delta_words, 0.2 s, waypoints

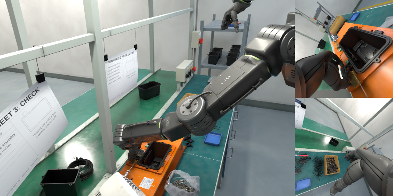R 370 157 1079, 0 100 0, -36 0 93, 81, tips 13 -10 103, 18 89 104, 3 90 105, -11 90 102, -24 88 86. L -79 638 790, -17 98 8, -43 0 -90, 10, tips 13 -23 91, 15 -54 92, 5 -38 54, -8 -35 49, -18 -35 44. Camera 1502, -1 41 91, 100 3 0

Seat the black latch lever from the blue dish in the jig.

R right 0 tipaway 0 L left 2 near 1 close 10t502498499i501506497m500500500r500501501l500500500
